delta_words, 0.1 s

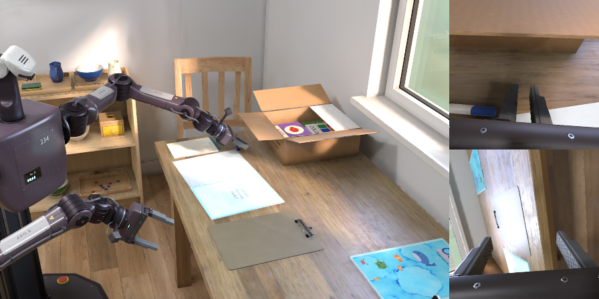R -181 954 1253, 85 51 12, -51 86 -7, 90. L 84 1008 1919, 79 59 15, 19 0 -98, 15. Camera 1056, 0 47 88, 100 0 0

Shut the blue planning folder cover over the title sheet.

R right 0 L down 24
